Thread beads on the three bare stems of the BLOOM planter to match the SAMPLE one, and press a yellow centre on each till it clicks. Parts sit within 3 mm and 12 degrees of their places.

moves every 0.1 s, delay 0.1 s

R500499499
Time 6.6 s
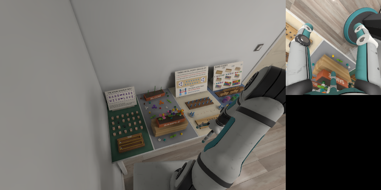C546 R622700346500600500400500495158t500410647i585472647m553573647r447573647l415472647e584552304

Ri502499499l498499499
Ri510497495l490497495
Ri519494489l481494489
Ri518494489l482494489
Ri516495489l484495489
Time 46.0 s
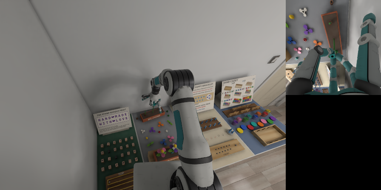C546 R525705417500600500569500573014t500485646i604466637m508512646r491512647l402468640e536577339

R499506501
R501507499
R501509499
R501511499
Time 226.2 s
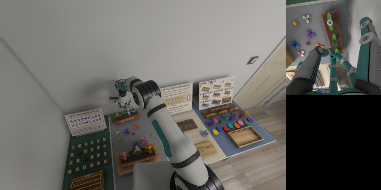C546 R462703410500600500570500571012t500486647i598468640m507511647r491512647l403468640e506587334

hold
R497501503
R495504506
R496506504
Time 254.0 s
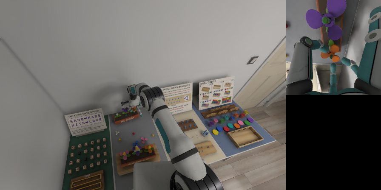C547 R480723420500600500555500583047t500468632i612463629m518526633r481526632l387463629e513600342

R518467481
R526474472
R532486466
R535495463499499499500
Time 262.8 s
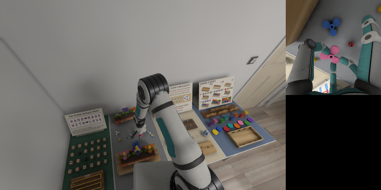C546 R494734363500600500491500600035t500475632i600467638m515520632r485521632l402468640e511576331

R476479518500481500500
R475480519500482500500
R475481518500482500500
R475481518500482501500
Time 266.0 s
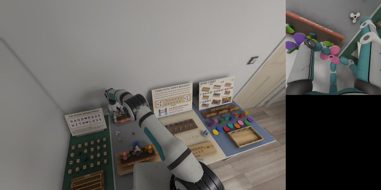C546 R440721404500600500401500515035t500475632i598468640m515520632r485521632l402469640e494607332

hold
R501502499
R501506499
R501508499
R501507499
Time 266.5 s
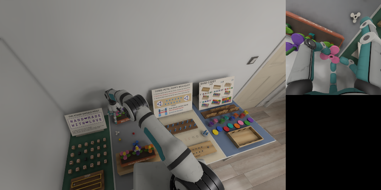C546 R440723404500600500401500514035t500475632i598468640m515520632r485521632l402469640e494609333

hold
hold
hold
hold
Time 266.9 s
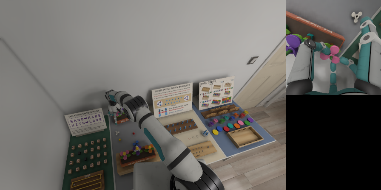C546 R440725404500600500401500515035t500475632i598468640m515520632r485521632l402469640e494610333

R501499499t500502500r502498499
R501500499t500501500m499499500r501499500
Rt500500499m500501500r500501500
R501498499t500499499
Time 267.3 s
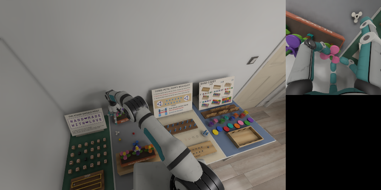C546 R440725404500600500401500515036t500474633i598468640m516521633r484521633l402469640e494611333

Rm501501500r499501500
Rt500498500m501501500
Rt500497500m502503500r498503500
Rt500495500m503503500r497503500
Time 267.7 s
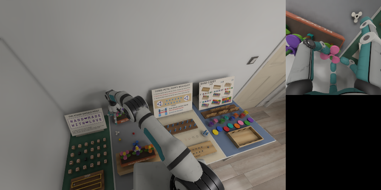C546 R440725404500600500401500515039t500473632i598468640m516522633r483522633l402469640e494610333

Ri503499498m502503500r498503500l496499498
Ri509497494l492497494
Ri510497493l489496492
R501497499i510497493l491497493
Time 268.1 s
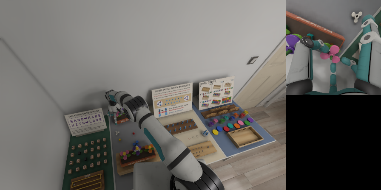C546 R440725404500600500401500515047t500468632i605466635m519525633r481525633l395466636e494610333

Ri506498494l493497494
R502497498i504498496l496498496
R502496498l497499498
R501486499500501500500i502499498
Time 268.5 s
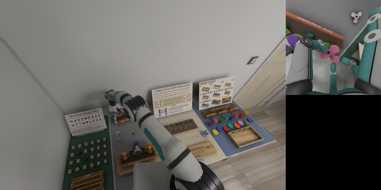C546 R440724404500600500401500515047t500468632i611463630m519525633r481526633l388463630e494609333

R501475497500503500500l499500500
R502466485500507500500
R503464471500511500500
R504476459500512500500l499500499
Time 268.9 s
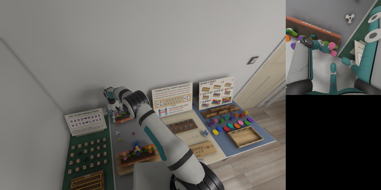C547 R441713399500600500402500522047t500468632i612463629m519525633r481526633l388464630e495600331

R505494452499513500500
R504515454499513500500
R504530461500513500500
R503541470499513499500l498499498
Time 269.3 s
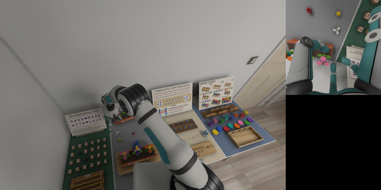C546 R442716378500600501410500543047t500468632i613463629m519525633r481526633l389464631e493584323

R502546479499513500500
R502549487500512500500
R502548492500512500500
R502540495500510501500
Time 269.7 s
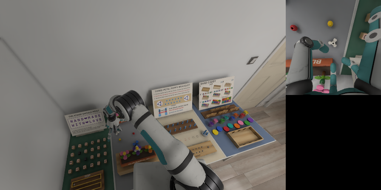C546 R443738372501600500420501560047t500468632i613463629m519525633r481526633l387463629e488597325

R502529497501507501500
R501514499501504500500
R501504499
hold
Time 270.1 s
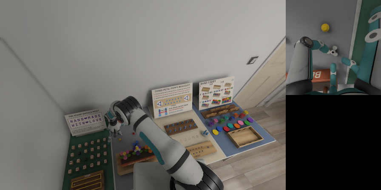C546 R443746372501600500425500566047t500468632i613463629m519525633r481526633l387463629e487603325

hold
hold
R500501499500497501500t500503500m498497500r502497500
R500505499500494501500t500504500m497496500r503496500
R501510499m497496500r503496500
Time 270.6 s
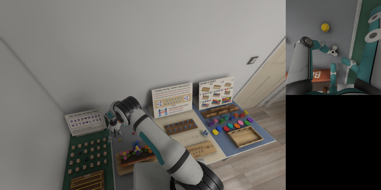C546 R443747371500600500423500564046t500469632i613463629m518525633r482525633l387463629e487604326

R502512499m497496499r503496499
R501510499500500500500t500502500
R501507499i500500501m499499499r501499499l501500500
R501503499t500504499i498501502m499499499r501499499l503501503
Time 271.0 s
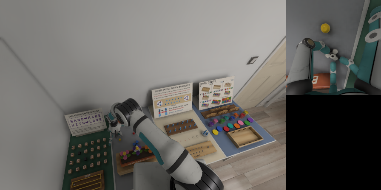C546 R443752371500600500421500561036t500472632i613463629m515520632r485520632l387463629e487608326

R501500499t500502500i500501500m500500501r501500500l500501500
Rt500501500i499501501m499499500r501499500l499500499
Ri501500499m500500501r500500501l497499497
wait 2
Rt500503500m498497500r502497500
Rt500506500m496494500r504494500l498499498
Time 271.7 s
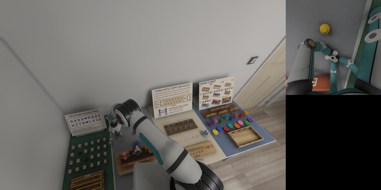C546 R443753371500600500421500561033t500475632i612464629m514520633r486520633l389464631e486609326

Rt500509501m497496500r503496500
Rt500504501m497496500r503496500
Rt500499499m499499499r501499499
Rt500500497i498500502m498497497r502497497l501500501
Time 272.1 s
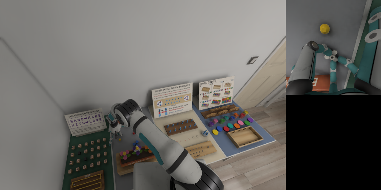C546 R443753371500600500421500561023t500481634i612464629m512516634r488516634l388464630e486609326

Ri496501504l504501503
Rt500504498i495502505m497498498r502497498l505502504
R501493499i494502505r502498499l505502504
R501483499t500503499i494502505l506502505
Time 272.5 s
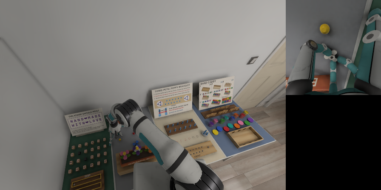C546 R443753371500600500421500561022t500480632i609465633m511515632r488515632l392465634e486608326

R502470501i494502505m498498499l506502505
R504459505i494502504l506502504
R507454510i497501502l503501502
R510454515500502500500
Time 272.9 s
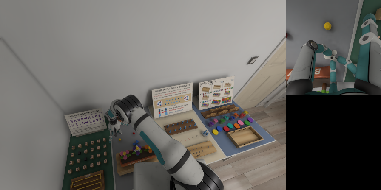C546 R444741372500600500421500561022t500480632i602467638m511515633r488515633l398467638e488599325

R513456519500506500500i497501501l502501501
R515459523500511499500
R518462527499514499500
R519465530499515500500
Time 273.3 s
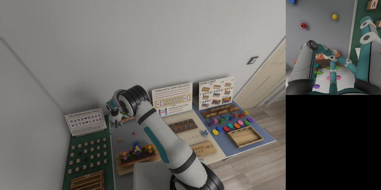C546 R449720382500600500429500570022t500480632i598468640m511515633r488515633l402468640e497585326

R520468531500515500500
R522471533501515500500
R524477536500515500500
R524483538500515500500
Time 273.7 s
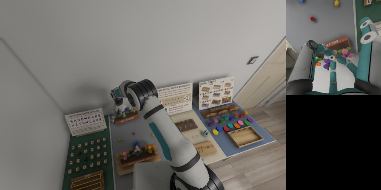C546 R458707397500600500447500585022t500480632i598468640m511515633r488515633l402468640e504582330

R520494532500513500500
R514507520500510500500
R507510509501506500500
R503505502
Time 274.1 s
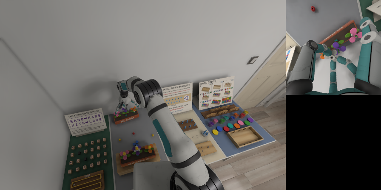C546 R466707409500600499463501593022t500480632i598468640m511515633r488515633l402468640e507588335

hold
hold
hold
hold
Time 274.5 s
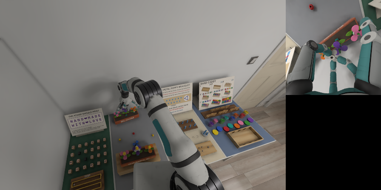C546 R466707410500600500464500593022t500480632i598468640m511515633r488515633l402468640e507588335

R493500503
R487502505
R488502505
R492501503
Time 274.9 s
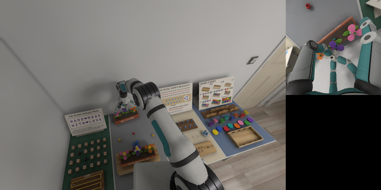C546 R462708411500600500464500593022t500480632i598468640m511515633r488515633l402468640e505592335

R496502501500500500500
R500506499
R501507499
R501507499
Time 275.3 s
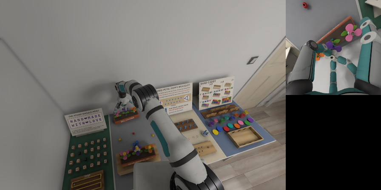C546 R460711412500600500464500593022t500480632i598468640m511515633r488515633l402468640e504595336

Ri500500501r504498499l501500500
hold
hold
hold
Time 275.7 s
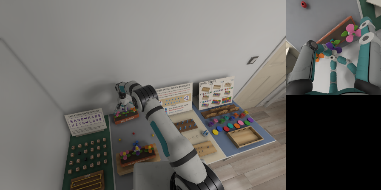C546 R460712412500600500464500593022t500481632i598468641m512515633r489516633l403469641e504596336

R501503498
R501507498
R501508499r503497497
R501507499
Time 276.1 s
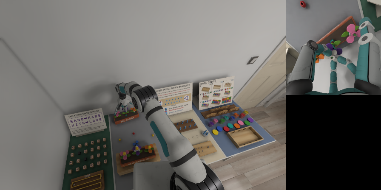C546 R460714412500600500464500593022t500481632i598468641m512515633r489516633l403469640e504597337

R501504498
hold
hold
Rm498499499r502498498
R501500499t500501500m499499500r501499500
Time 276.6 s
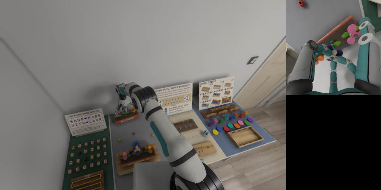C546 R460716412500600500464500593022t500481632i598468641m512515633r489516633l403469640e504599337

Rt500499500m500501500r500501500
R501498499
Rt500499500m501501500r500501500
Rt500499500r499501500
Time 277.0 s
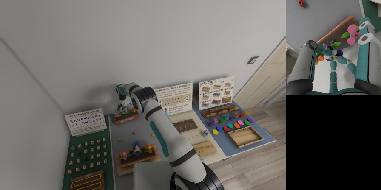C546 R460716412500600500464500593025t500480632i598468641m512516633r488517633l403469640e504599337

Rt500496499m502503499r498502499
Rt500495500i505498497m503504499r497504499l495498497
Ri510497493m502504499l491497494
Ri510497492r498502500l491497494
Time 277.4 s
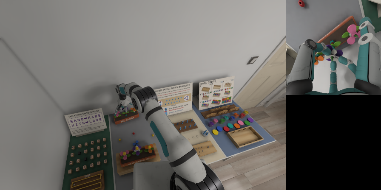C546 R460716412500600500464500593030t500476632i599468640m514518633r487519633l402468640e504599337

Rm500501500l492497494
R501498499i506498494l493498495
R501497499i505498496l494498495
R501495499
